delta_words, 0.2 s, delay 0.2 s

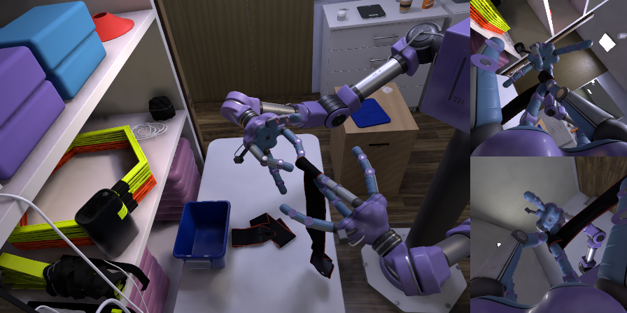R 63 601 572, 53 14 -83, 83 8 55, 14, tips 0 -16 179, 146 0 158, 0 17 179, -145 0 158. L 124 604 507, -54 -17 83, -11 -96 -27, 0, tips 0 5 181, 115 0 177, 4 -13 182, -115 0 177. Camera 1140, -10 69 71, 99 15 0

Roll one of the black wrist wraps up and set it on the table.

R right 7 down 3 near 11 tipaway 9 cw 2 tipright 15t500501500i500500500m500500500r499500500 L right 0t500489494i500500500m496519489r499500500
